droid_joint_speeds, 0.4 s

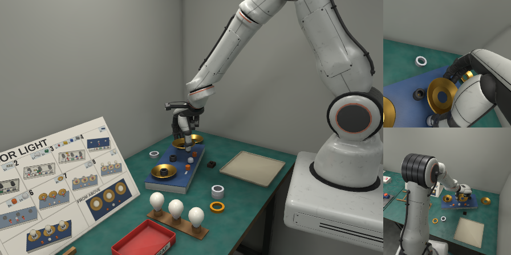R joints 10 25 119 -89 25 105, 623 -167 106, 2 -2 -100, 70 -71 3, 88, tips 21 11 176, 34 121 178, 9 122 178, -15 59 83, -31 58 75. Torso joints 576. Base. Camera 151 775 594, 39 -84 -37, -91 -41 -1

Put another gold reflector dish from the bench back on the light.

[-0.18, 0.18, -0.18, 0.09, 0.14, -0.02, 0.46, 0.002, 0.003, 0.000, 0.000, 0.000, 0.000, 0.000, 0.000, 0.000, 0.000, 0.000, 0.000, 0.000, 0.000, 0.000, 0.000, 0.000, 0.000, 0.000]
